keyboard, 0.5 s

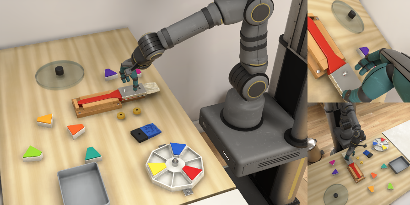R -75 772 1055, 1 100 -1, -58 1 82, 44, tips 13 11 104, 18 69 106, 3 67 105. Base. Camera 843, 0 63 78, 100 0 0

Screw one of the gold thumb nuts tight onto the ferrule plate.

> a13 r1 s47 q37 x15 thumb 0 4 0 index -1 -4 0 middle 0 -3 0
